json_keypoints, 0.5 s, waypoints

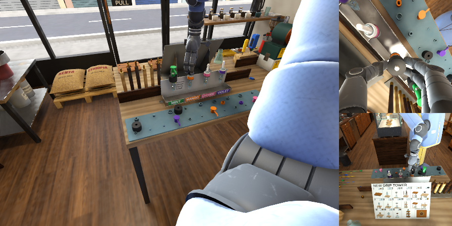R 609 -726 989, -2 3 -100, -40 92 4, 36, tips 0 -29 176, 15 29 178, -15 30 177. Base. Camera 114 -67 1373, 54 -52 -66, -70 -71 0
{"arm": {"points": [611.6, -729.4, 1108.8, 620.6, -751.3, 987.9, 598.2, -699.9, 989.9], "thumb": [0.0, -29.0, 176.1], "index": [15.2, 29.2, 177.9], "middle": [-15.2, 30.0, 177.5]}, "base": [0.0, 0.0, 0.000]}

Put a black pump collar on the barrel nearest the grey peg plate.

{"arm": {"points": [614.3, -724.3, 1103.2, 632.0, -727.0, 982.7, 590.8, -722.7, 983.7], "thumb": [0.0, -19.3, 172.8], "index": [15.2, 20.9, 175.3], "middle": [-15.2, 22.3, 175.6]}}
